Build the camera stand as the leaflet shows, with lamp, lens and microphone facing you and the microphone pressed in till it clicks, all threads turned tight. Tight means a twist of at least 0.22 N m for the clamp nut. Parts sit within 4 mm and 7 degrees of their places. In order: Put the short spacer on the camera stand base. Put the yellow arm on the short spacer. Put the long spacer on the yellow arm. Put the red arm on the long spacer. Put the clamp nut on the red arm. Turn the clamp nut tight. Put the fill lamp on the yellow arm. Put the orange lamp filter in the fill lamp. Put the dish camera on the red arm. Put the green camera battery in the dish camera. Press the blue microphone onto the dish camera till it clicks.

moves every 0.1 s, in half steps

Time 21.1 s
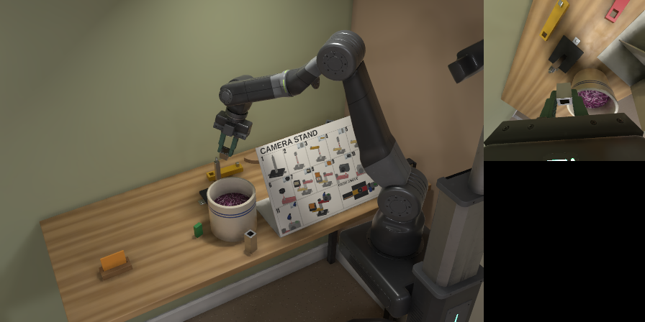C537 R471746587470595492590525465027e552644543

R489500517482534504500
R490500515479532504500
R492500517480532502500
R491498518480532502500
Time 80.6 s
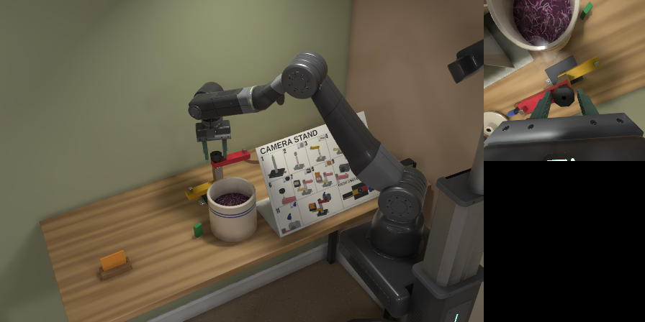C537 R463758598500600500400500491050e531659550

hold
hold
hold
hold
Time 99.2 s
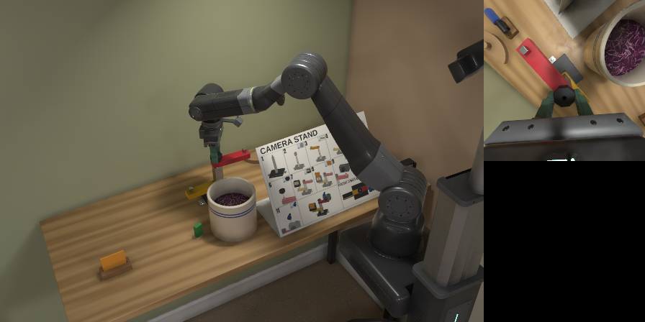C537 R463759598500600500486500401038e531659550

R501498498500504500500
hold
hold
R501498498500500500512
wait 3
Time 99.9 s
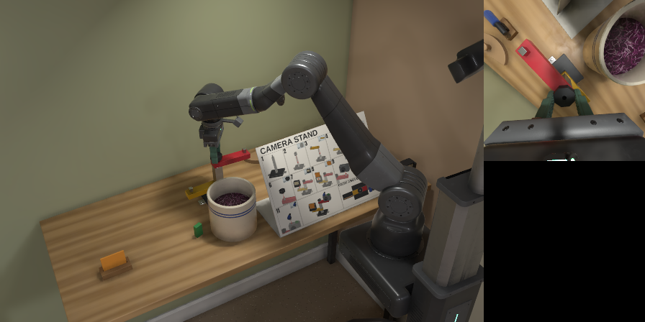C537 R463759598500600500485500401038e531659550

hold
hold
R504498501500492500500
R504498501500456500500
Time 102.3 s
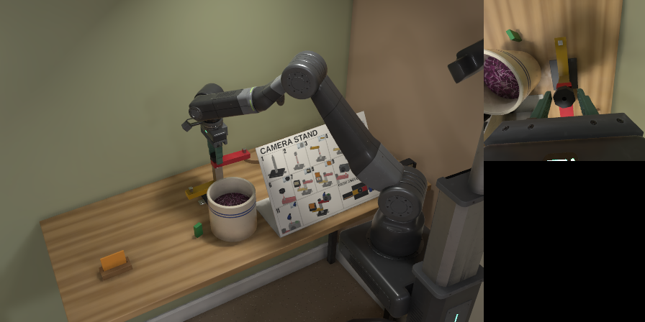C537 R463759598500600500446500584050e531659550

R503498500500396500500
R503498500500396500500
R503498500500396500500
R504498498502396501500
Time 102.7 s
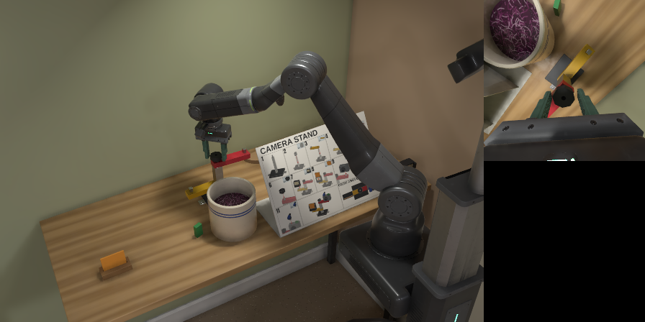C537 R463759598500600500402500522050e531659550

R502498497502396501500
R501498498500396500500
R503498500500404500500
R503498500500440500500
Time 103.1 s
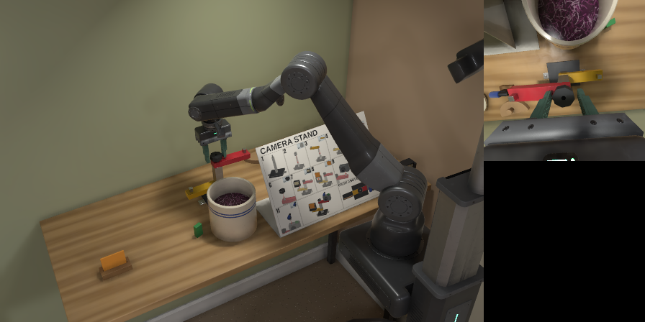C537 R463759598500600500414500448050e531659550

R503498500500478500500
hold
R503498500499500502478
hold
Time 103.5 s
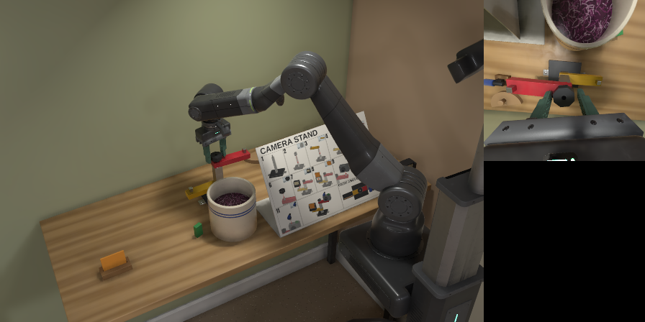C537 R463759598500600500420500440050e531659550

hold
R502498497
hold
hold
R502498497500508500500
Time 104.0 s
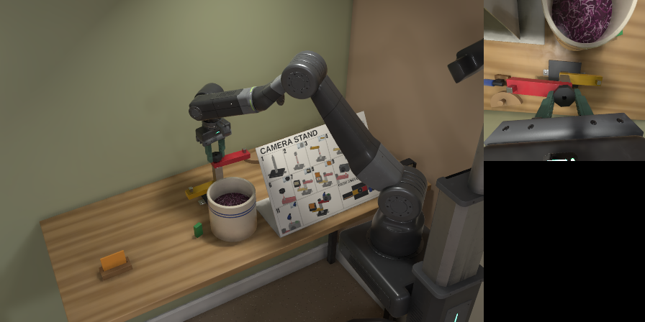C537 R463759598500600500420500440038e531659550

R502498497500544500500
R502498497500584500500
R502498497500602500500
R502498497500604500500
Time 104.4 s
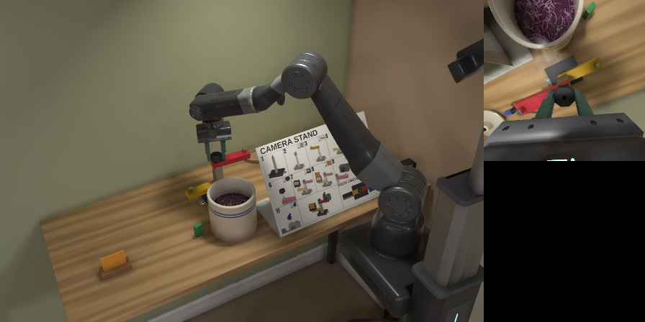C537 R463759598500600500400500497038e531659550

R500498497500604500500
R500498497500606500500
R500498497500606500500
R500498497500606500500
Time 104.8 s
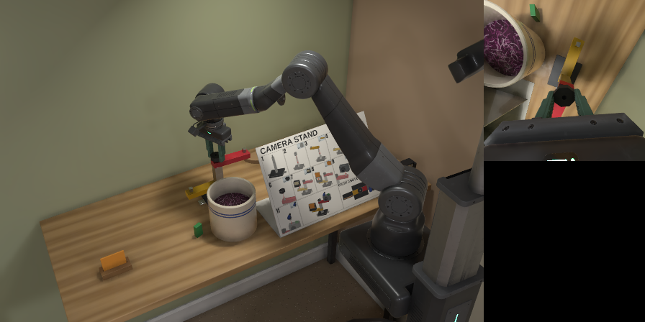C537 R463759598500600500427500568038e531659550

R500498497500606500500
R500498497500606500500
R498498499500604500500
R498498499500604500500
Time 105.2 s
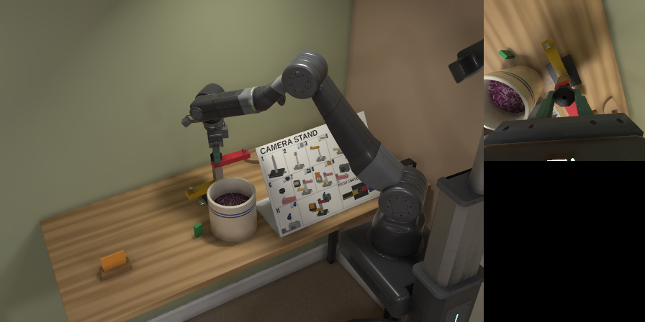C537 R463759598500600500496500600038e531659550

R498498499500606500500
R498498499500606500500
R497498500500606500500
R497498500500606500500
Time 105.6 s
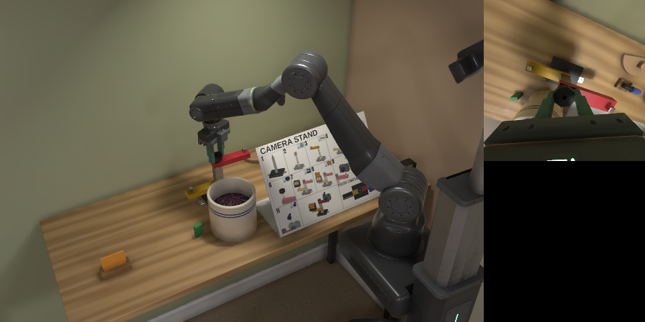C537 R463759598500600500568500573038e531659550

R497498500500604500500
R499498502500604500500
R499498502500606500500
R499498502500606500500
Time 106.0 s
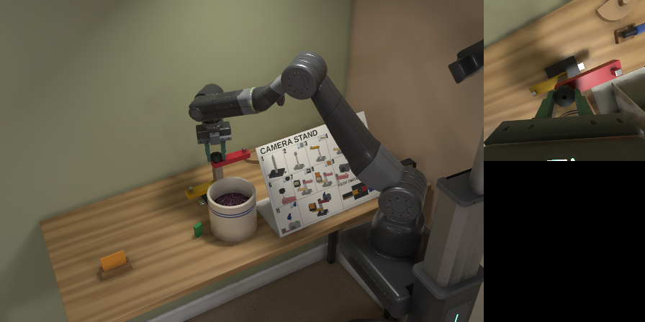C537 R463759598500600500599500514038e531659550

R499498502500606500500
R502498501500606500500
R502498501502606501500
R502498501502606501500
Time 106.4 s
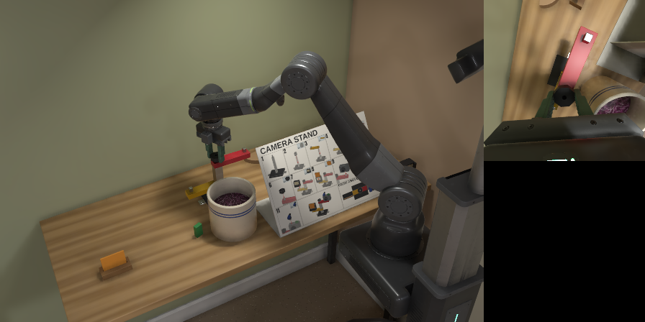C537 R463759598500600500580500440038e531659550

R502498501500604500500
R502498501500604500500
R503498500500604500500
R503498500500596500500
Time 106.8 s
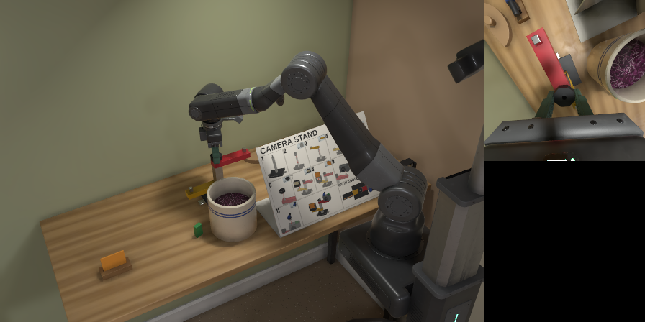C537 R463759598500600499514500401038e531659550

R503498500500560500500
R503498500500522500500
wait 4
R506498499
hold
R507498498
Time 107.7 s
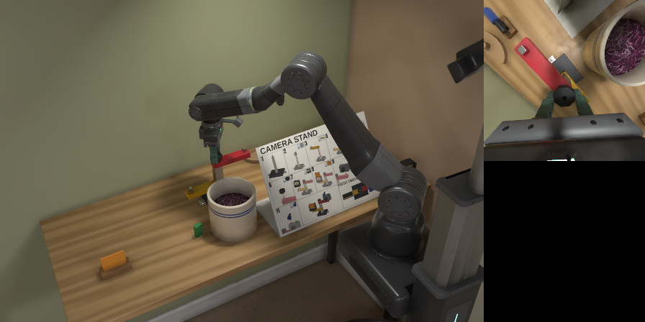C537 R463759598500600500487500401038e531659550

hold
hold
R507498498500500500512
hold
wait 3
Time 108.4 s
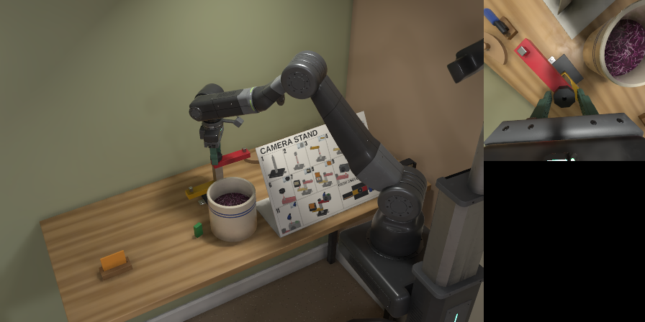C537 R463759598500600499487499401050e531659550

hold
R500498500500476500500
R503498500500434500500
R503498500500406500500
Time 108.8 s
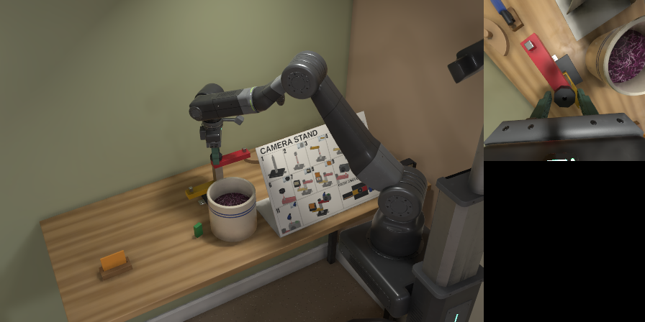C537 R463759598500600499510499400050e531659550

R503498500502398501500
R501498498500396500500
R502498497500396500500
R504498498500396500500
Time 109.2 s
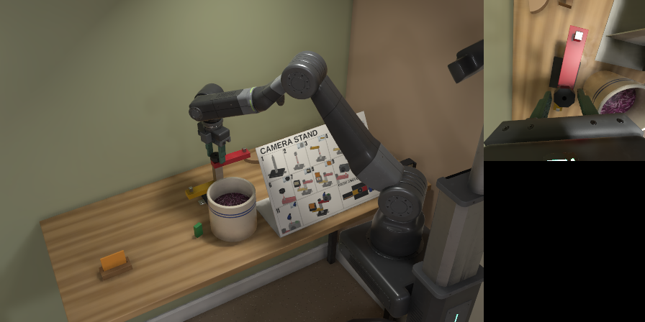C537 R463759598500600500570500429050e531659550

R504498498500396500500
R503498500500396500500
R503498500500396500500
R503498500500396500500
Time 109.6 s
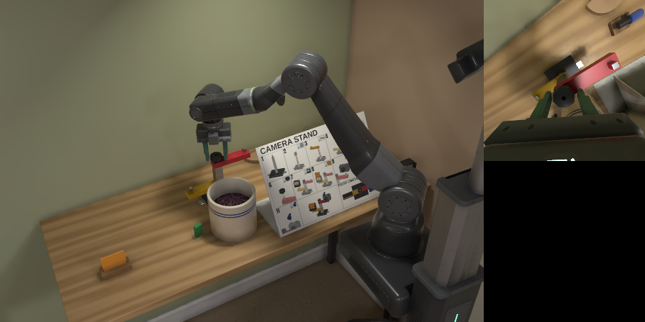C537 R463759598500600500600500509050e531659550

R501498498500396500500
R501498498500396500500
R503498500500396500500
R503498500500396500500
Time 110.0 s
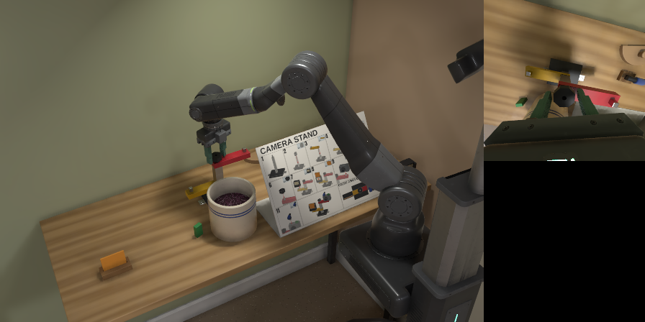C537 R463759598500600500564500577050e531659550

R503498500500396500500
R501498498500396500500
R504498498500396500500
R504498498500396500500
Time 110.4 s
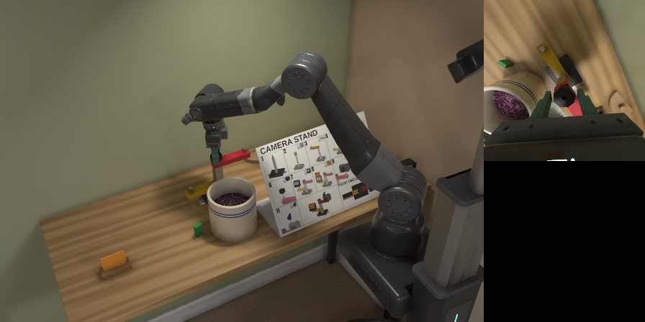C537 R463759598500600500491500600050e531659550

R503498500500396500500
R501498498500396500500
R501498498500396500500
R503498500500396500500
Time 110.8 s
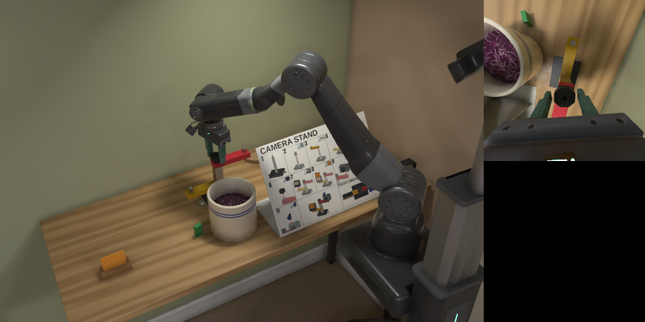C537 R463759598500600500423500564050e531659550

R503498500500396500500
R504498498500396500500
R504498498500396500500
R503498500500396500500
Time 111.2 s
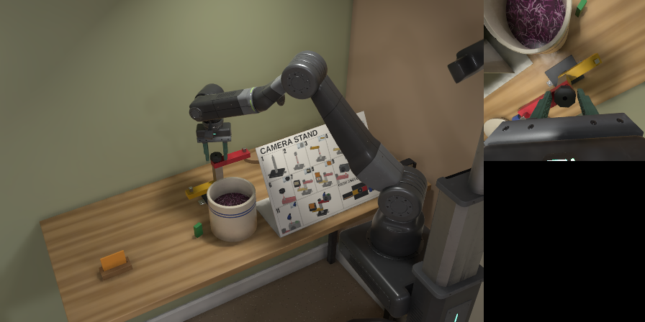C537 R463759598500600500400500501050e531659550

R503498500499398502500
R501498498499420502500
R503498500500460500500
hold
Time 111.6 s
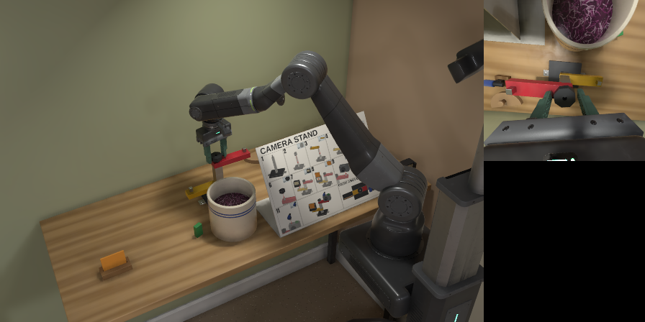C537 R463759598500600500421500439050e531659550

hold
R502498497500502500478
hold
hold
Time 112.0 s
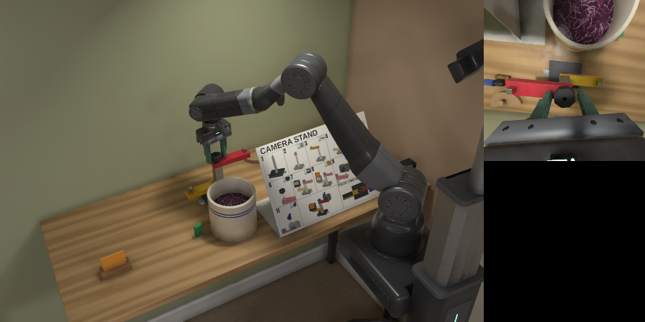C537 R463759598501600500421500439046e531659550

hold
hold
hold
R503498500502522501500
R503498500502564501500
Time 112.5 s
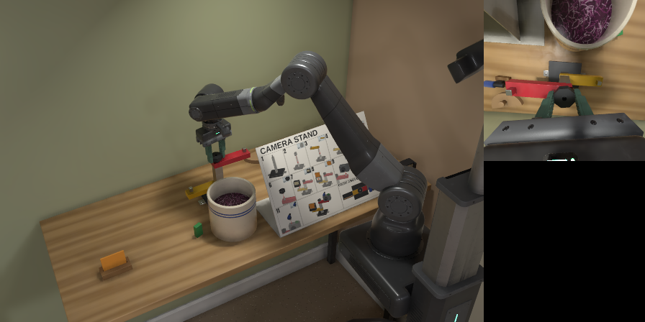C537 R463759598500600500417500444038e531659550

R503498500502592501500
R503498500502600501500
R504498501502600501500
R504498501502600501500
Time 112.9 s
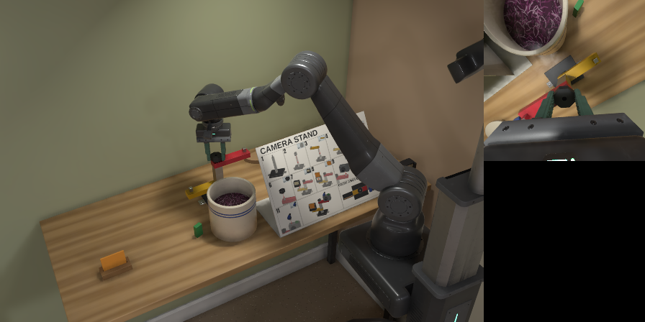C537 R463759598500600499401500513038e531659550

R504498501500602500500
R504498501500602500500
R504498501501602498500
R506498499501600498500
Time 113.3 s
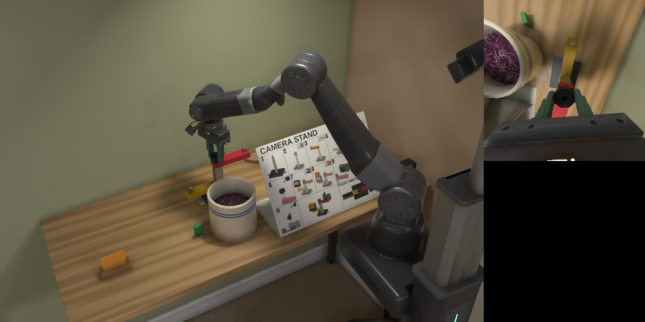C537 R463759598500600500438500578038e531659550

R506498499501600498500
R506498499501602498500
R506498499501602498500
R506498499501600498500
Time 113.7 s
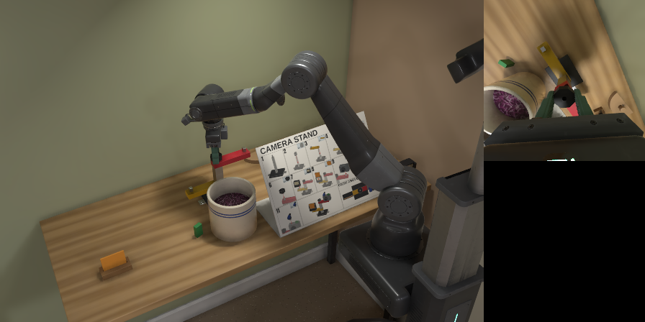C537 R463759598499600500509500600038e531659550

R506498499501600498500
R506498499500602500500
R506498499500602500500
R506498499498602499500
